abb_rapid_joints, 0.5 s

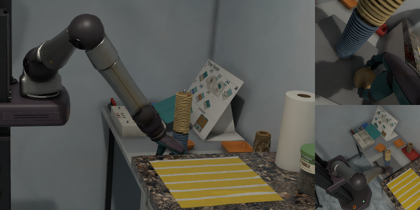R joints 70 62 45 115 34 -16 -90, 480 -178 65, 0 0 -100, 100 1 0, 47, tips 16 17 124, 24 79 125, 6 79 125, -9 40 60, -21 39 54. Torso joints 723. Base. Camera -32 -1716 788, 27 92 -30, 96 -26 8
MoveAbsJ [70.5,62.3,44.6,114.8,34.0,-15.7,-89.9], vmax, fine, tool0;
g_MoveTo 47.4;
Set_thumb [15.7,16.5,124.4];
Set_index [23.7,78.8,125.2];
Set_middle [6.0,79.2,125.2];
Set_ring [-9.5,39.6,59.8];
Set_little [-20.8,39.2,54.2];
Set_torso [723.2];
Set_base [0.0,0.0,0.0];

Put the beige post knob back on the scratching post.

MoveAbsJ [62.1,32.1,33.9,117.6,45.3,6.6,-82.0], vmax, fine, tool0;
g_MoveTo 32.8;
Set_thumb [17.4,44.6,117.3];
Set_index [21.9,63.5,122.6];
Set_middle [6.0,62.9,121.2];
Set_ring [-9.4,40.6,57.3];
Set_little [-20.9,40.2,51.8];
Set_base [-0.1,0.1,0.0];
